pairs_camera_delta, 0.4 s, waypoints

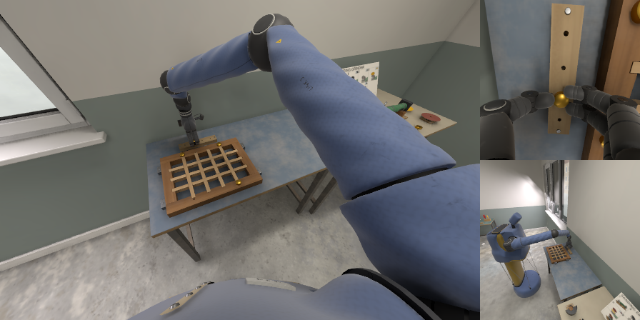R -269 -108 930, -1 67 74, 40 68 -61, 15, tips 0 -20 158, 15 15 160, -15 20 160. Base. Head -5 47. Camera 644, 0 -67 -74

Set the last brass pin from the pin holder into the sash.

position x=+10 y=+2 z=-42 rotation rx=-0.3 ry=+0.6 rz=-0.6 grip=-15 thumb thumb_x=+0 thumb_y=+2 thumb_z=-1 index index_x=+0 index_y=-2 index_z=-1 middle middle_x=+0 middle_y=-4 middle_z=-2 | base forward=+0 left=+1 turn_left=+0.0
